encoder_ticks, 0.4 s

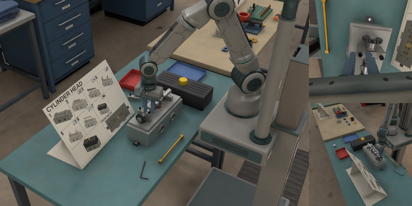R joints -48 20 -8 120 5 40 114, 386 286 159, 0 0 -100, 98 21 0, 22. Torso joints 554. Camera -289 1296 1144, 43 -66 -61, -84 -54 0
1498,2280,1952,3410,2105,2499,3350,22,554

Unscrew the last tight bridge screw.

1397,2290,1836,3412,2164,2502,3784,22,554
